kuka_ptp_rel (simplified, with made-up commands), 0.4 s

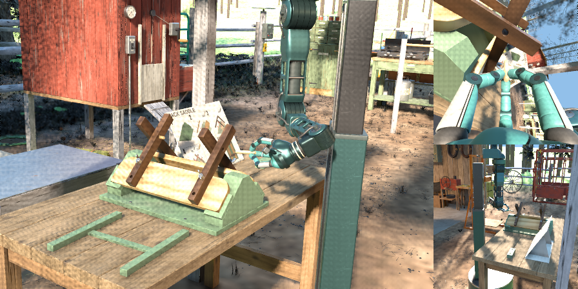R joints -112 -6 99 -54 -110 161, 191 158 203, 81 -57 -17, -32 -66 68, 6, tips 0 -11 152, 11 6 151, -10 6 151. Torso joints 799. Base. Camera 88 1793 641, 14 -96 -25, -99 -15 4

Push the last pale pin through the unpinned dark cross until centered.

PTP_REL {A1 0.53, A2 4.64, A3 -9.89, A4 -2.70, A5 3.20, A6 -8.43}
GRIP(0.0)
SET_index({index_x -1.1, index_y 0.0, index_z -0.1})
SET_middle({middle_x 0.0, middle_y 1.0, middle_z 0.0})
